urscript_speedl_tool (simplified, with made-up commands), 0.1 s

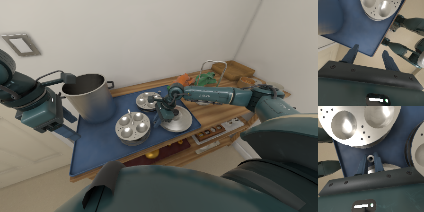R -19 454 329, -44 89 -15, -32 0 95, 18. L -269 282 190, 12 99 8, 58 -1 -81, 70. Base. Camera 479, 0 70 71, 100 0 0

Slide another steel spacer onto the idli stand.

right: speedl(in_tool([0.020, -0.001, -0.041, -0.06, 0.00, 0.12]), a=5)
right: rq_move(255)
left: speedl(in_tool([0.000, 0.000, 0.000, 0.00, 0.00, 0.00]), a=5)
left: rq_move(93)
set_base([0.000, 0.000, 0.00])
